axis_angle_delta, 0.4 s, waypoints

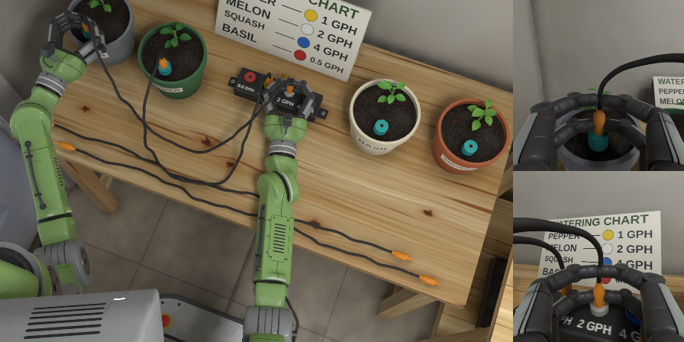R 714 -25 876, 97 24 3, 24 -97 -1, 0, tips 19 -6 128, 18 5 129, -18 12 128, -18 -11 129. L 652 423 971, 100 -3 5, -3 -100 0, 0, tips 18 9 129, 18 -7 130, -18 -11 128, -18 13 129. Base. Camera 102 -175 2226, 27 10 -96, 36 -93 0

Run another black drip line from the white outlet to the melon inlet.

right position: 0.0 0.1 -0.3; rotation: -0.28 0.92 0.29 0.7; thumb: 0.0 1.6 -1.2; index: 0.0 -2.6 -2.2; middle: 0.0 -2.6 -1.9; ring: 0.0 2.7 -2.0
left position: 0.1 0.0 -0.3; rotation: -0.17 0.99 -0.01 1.1; thumb: 0.0 -1.8 -1.4; index: 0.0 2.9 -2.4; middle: 0.0 2.6 -1.9; ring: 0.0 -2.6 -2.0
base: 0.0 0.0 0.0
